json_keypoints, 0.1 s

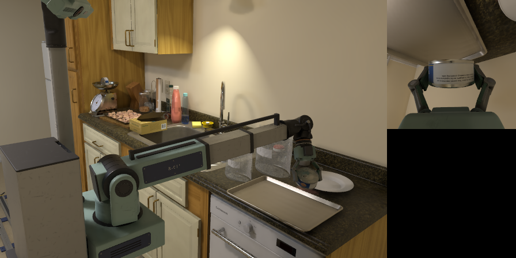R 744 -249 1014, -30 -44 -85, 82 -57 0, 83. Base. Camera -373 -925 1568, 60 75 -28, 79 -62 1
{"arm": {"points": [780.9, -196.9, 1115.0, 701.8, -220.1, 1013.6, 787.0, -278.8, 1013.4]}, "base": [0.0, 0.0, 0.000]}

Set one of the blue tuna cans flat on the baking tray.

{"arm": {"points": [749.2, -187.7, 1100.6, 671.3, -236.8, 1010.5, 754.7, -279.4, 1010.3]}}
